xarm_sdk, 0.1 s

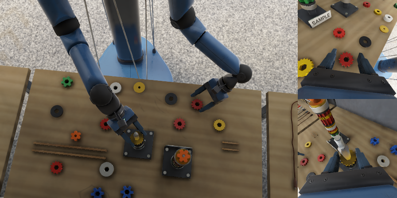R 554 75 165, 55 51 -66, 68 -74 0, 50. L 385 336 43, 31 -68 -67, -91 -41 0, 66. Base. Camera 733 128 1220, -30 0 -95, 2 100 -1
right.set_servo_cartesian([554.5, 75.1, 165.3, 179.9, -48.3, 42.7])
right.set_gripper_position(453)
left.set_servo_cartesian([384.7, 336.4, 43.3, -179.7, -48.0, -66.1])
left.set_gripper_position(596)
base.move(0.0, 0.0, 0.0)

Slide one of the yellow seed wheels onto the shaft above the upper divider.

right.set_servo_cartesian([554.7, 74.2, 140.0, 179.9, -47.9, 42.7])
right.set_gripper_position(364)
left.set_servo_cartesian([384.7, 335.8, 31.9, -179.7, -48.0, -72.1])
base.move(0.1, -0.1, 0.0)
